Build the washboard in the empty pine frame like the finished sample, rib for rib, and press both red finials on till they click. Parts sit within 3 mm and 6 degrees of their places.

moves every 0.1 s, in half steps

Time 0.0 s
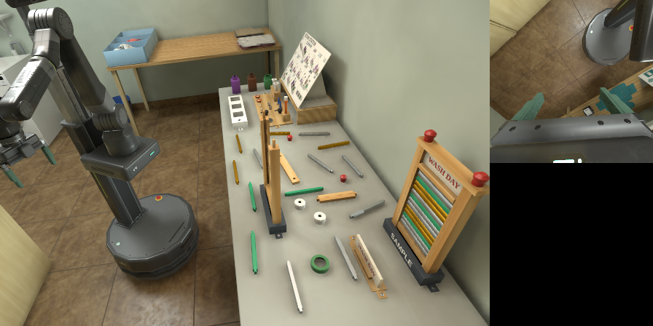C538 R315642428500600500540500592109e331546512

R501498502
B502498502
B507494507
B515488514
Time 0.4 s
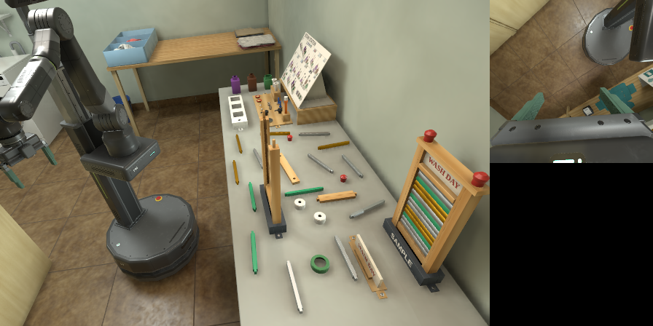C538 R317641427500600500539500592109e331547511

B523481522
B531475528
B537470534
B542466539
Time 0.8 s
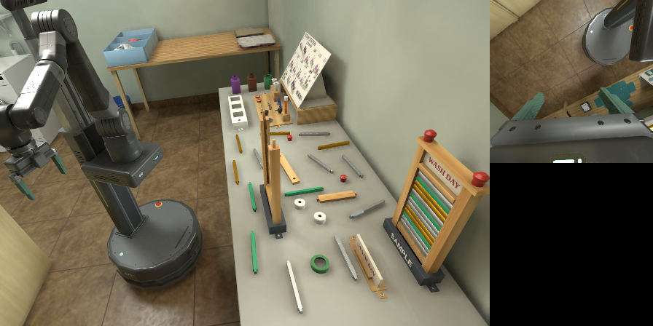C538 R336642411500600500530500595109e342547498

B547463544
R501500502 B551461547
B553459550
B555457551
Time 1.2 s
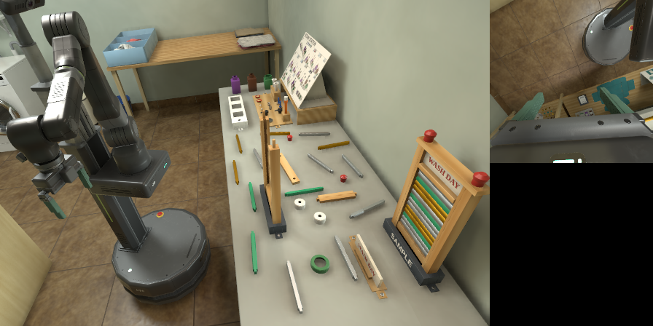C538 R369642391500600500516500599109e361547479

B555457551
B554458550
B552460549
B549462546
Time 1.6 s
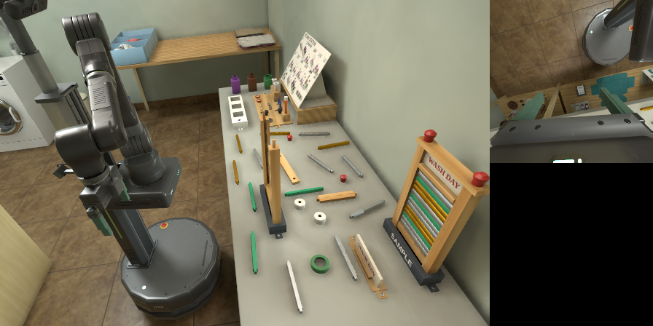C538 R406642376500600500502500600109e385546461

B545464542
B540468537
B534473531
B527479525
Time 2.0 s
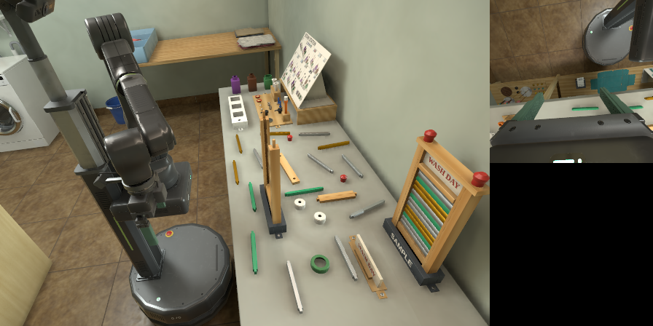C538 R434642368500600500491500600109e405546450

B519484519
B511490512
hold
hold
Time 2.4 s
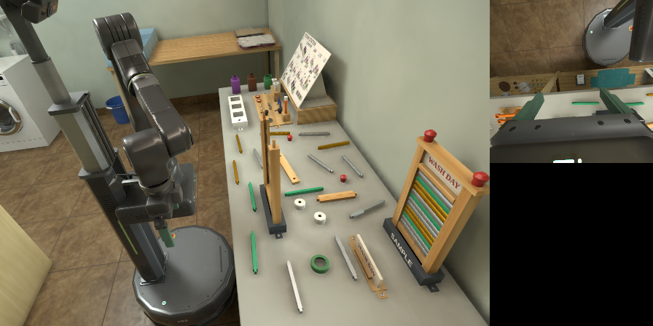C538 R441642367500600500488500599109e412546447

hold
hold
hold
hold
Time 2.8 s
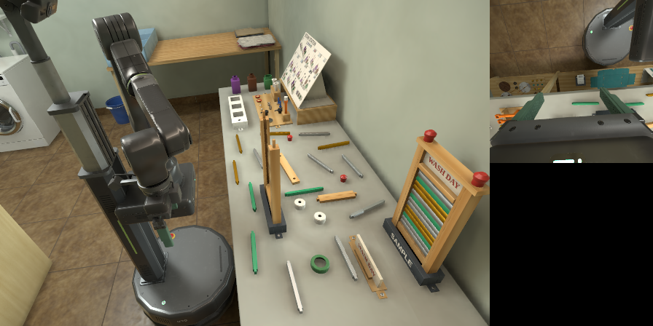C538 R441642367500600500488500599109e412546447

hold
R517486498499492498500
R540474494500480497500
R572478488500466494500
R596492482499456493500
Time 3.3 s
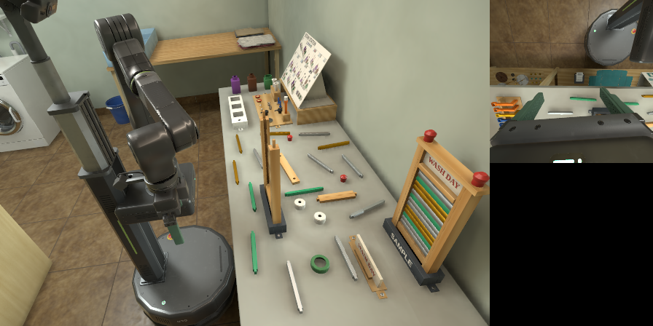C538 R449638365502600500475500597109e415547445

R605512480498448491500
R602526480498444489460
R595540480498442489460
R589550480495440488460
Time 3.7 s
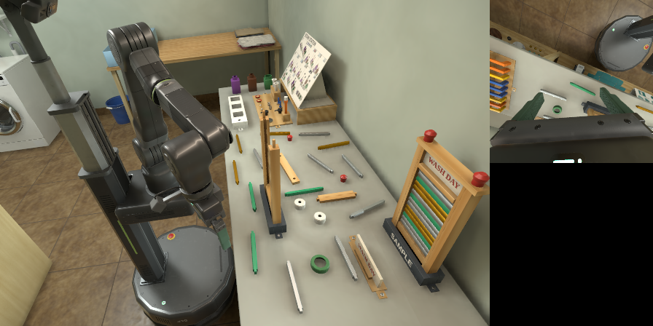C538 R470643360509600501439504579109e425552437

R581558480492440488500
R578560479492442488460
R575564479492442488460
R575568482491442487463
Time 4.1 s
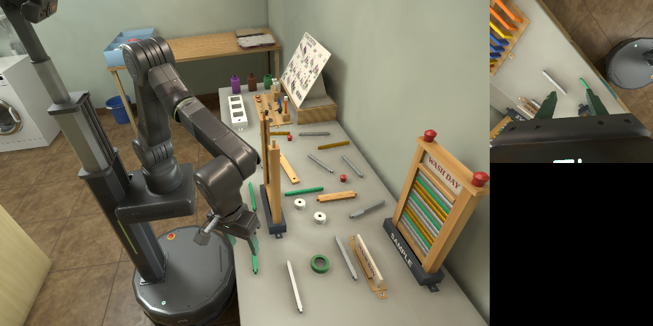C538 R488656355516599502412513545045e436559427

R576570481489442488500
R578572479489444488500
R574572481488450489500
R565564483489458491500
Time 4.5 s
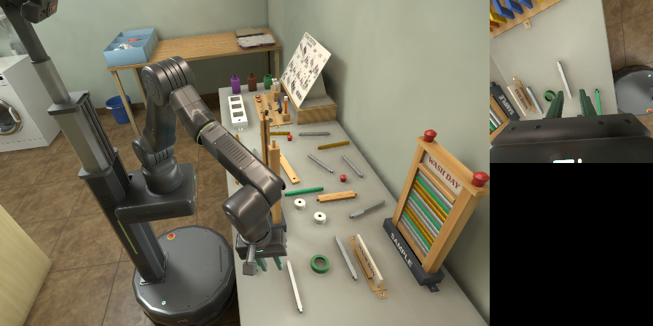C538 R504672351523597503403522505029e447570419

R548548487493470492500
R529534493495482494500
R511516498
R501504502499498498500
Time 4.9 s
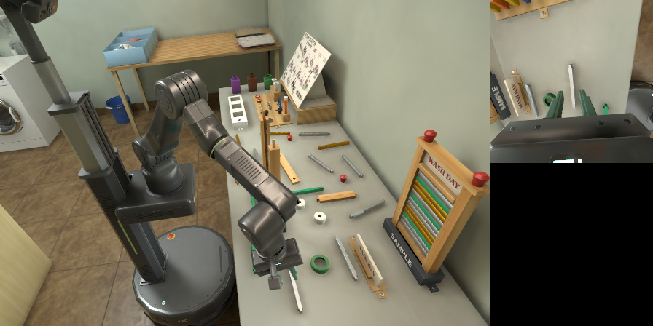C538 R512680349526597503404526489029e453576415

R498498501
hold
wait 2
R497496503
R495496504
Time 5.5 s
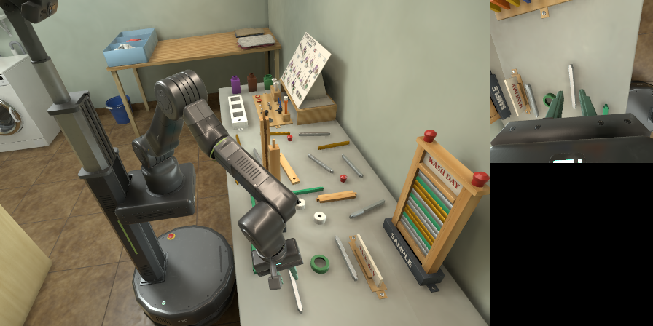C538 R512680349526597503404526489029e453576415

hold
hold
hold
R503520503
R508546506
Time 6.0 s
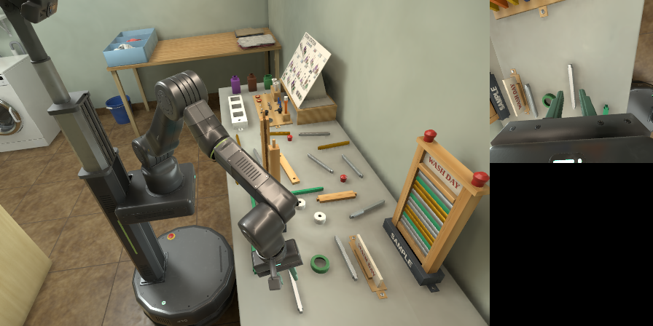C538 R512683349526597503404526489029e453576415

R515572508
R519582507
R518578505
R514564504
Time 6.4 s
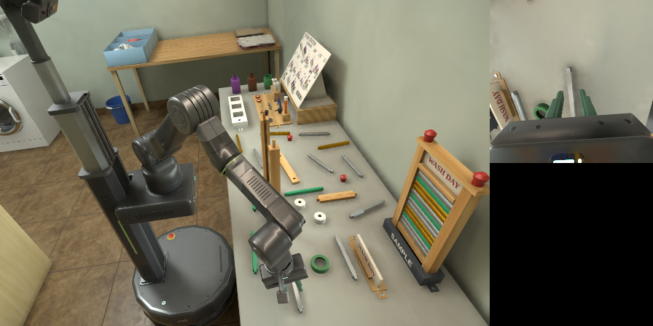C538 R516699350526597503404526489029e459585411

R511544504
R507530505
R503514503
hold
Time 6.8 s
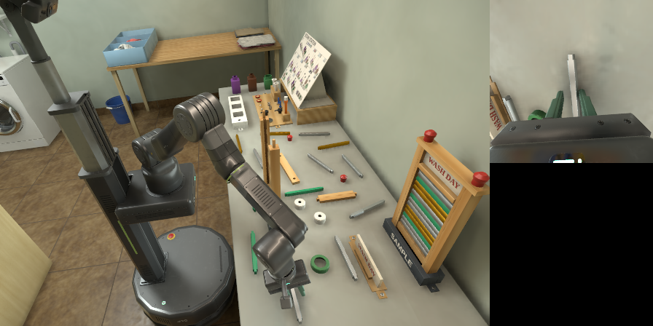C538 R518705351526597503404526489029e462589409

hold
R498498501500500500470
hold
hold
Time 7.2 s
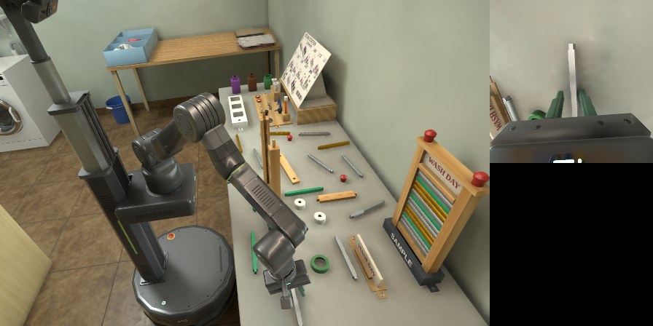C538 R518705350526597503404526489021e462589409

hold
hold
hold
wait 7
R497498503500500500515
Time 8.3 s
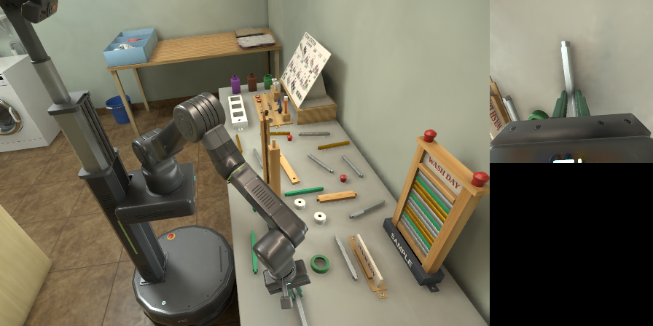C538 R518705350526597503404526489015e462589409

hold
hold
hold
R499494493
